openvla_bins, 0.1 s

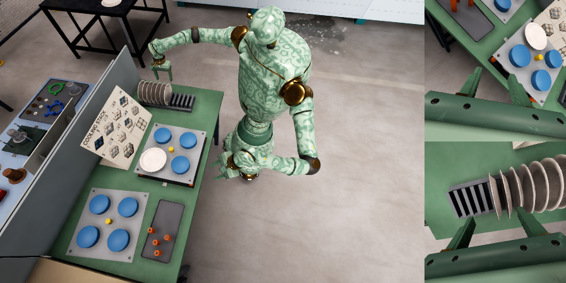R -308 -405 1285, 1 57 82, -98 -14 11, 80. L 10 142 934, -63 41 66, -32 -91 26, 50. Base. Camera 1127, -2 -49 -87

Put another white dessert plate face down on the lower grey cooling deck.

128 132 134 128 128 128 93 128 128 128 128 128 128 117 128 128 128
